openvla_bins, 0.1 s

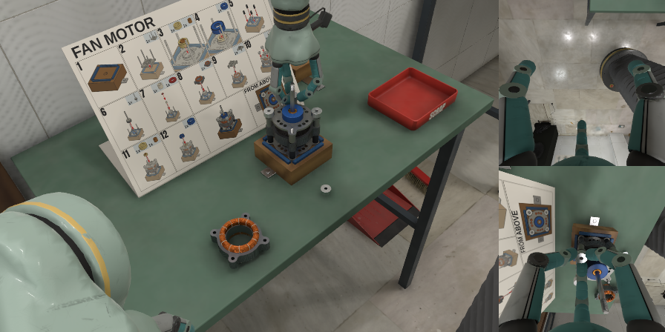R 83 -137 881, 8 69 72, 26 68 -68, 15, tips 0 -17 145, 12 8 145, -12 7 146. L -94 222 414, 8 69 72, 35 -70 63, 142, tips 0 82 147, 71 -41 147, -71 -41 147. Base. Camera 676, -7 -69 -72

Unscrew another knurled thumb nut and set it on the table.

128 128 128 128 127 127 0 128 128 128 128 128 128 128 128 128 128 128 128 128 128 128 255 128 128 128 128 128 128 128 128 128 128 128 128
